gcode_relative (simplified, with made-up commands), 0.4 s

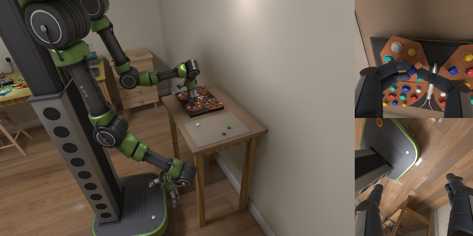R 257 -248 631, -29 8 -95, 73 -63 -28, 126, tips 0 -75 146, 12 74 147, -12 74 147. L 498 244 827, 2 -13 -99, -15 98 -13, 10, tips 0 14 129, 12 -13 130, -12 -13 130. Base. Camera 329 -868 1505, 5 81 -58, 99 -12 -9

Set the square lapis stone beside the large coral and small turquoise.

T1 G91 G1 X0.0 Y0.3 Z0.1
T2 G91 G1 X-0.1 Y5.1 Z-1.4 A-0.4 B0.0 C2.1 S6.2
